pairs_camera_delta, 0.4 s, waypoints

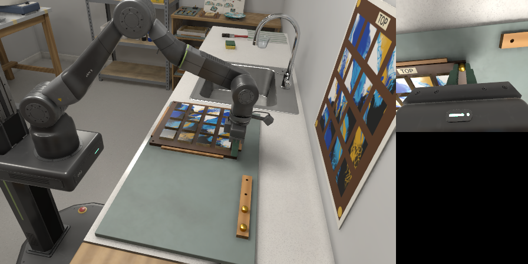R 124 63 952, -5 81 58, -20 56 -80, 16. Base. Camera 642, 5 -81 -58

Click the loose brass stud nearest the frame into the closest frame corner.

position x=+0 y=+2 z=+1 grip=+11 | base forward=+0 left=+0 turn_left=+0.0
